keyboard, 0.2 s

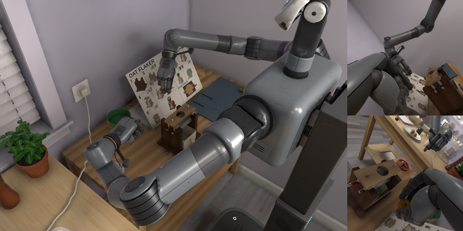R -23 862 1067, 0 100 0, -32 0 -95, 18, tips 17 28 123, 25 62 124, 6 64 125, -14 43 56. L -128 845 791, 33 74 58, -36 67 -65, 0, tips 23 -44 80, 24 -48 124, 6 -44 75, -13 -40 67. Base. Camera 1090, 0 69 72, 100 0 0

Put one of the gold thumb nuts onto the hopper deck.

R> a2 r1 s30 q8 x15
